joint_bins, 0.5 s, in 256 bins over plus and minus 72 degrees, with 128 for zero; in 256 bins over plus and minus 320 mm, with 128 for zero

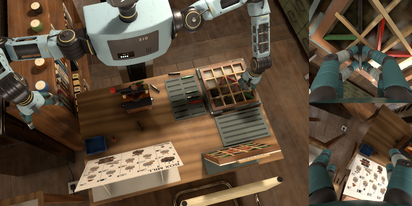R joints 97 102 -65 129 -70 115 91, 285 -393 353, 0 0 -100, -50 87 0, 112, tips 19 -66 131, 19 66 131, -19 66 131, -19 -66 131. L joints 51 109 -94 108 88 -46 44, 246 539 35, 2 1 -100, -72 -69 -2, 3, tips 19 9 130, 19 -10 131, -19 -10 131, -19 9 130. Torso joints 749. Base. Camera 686 -37 1232, -35 6 -93, 23 97 -2

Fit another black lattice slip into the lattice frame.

128 128 128 128 128 128 128 255 128 128 128 128 128 128 128 128 128 128 128 128 128 128 128 128 128 128 128 48 128 132 128 128 125 128 128 125 128 128 132 128 128 128 128 128
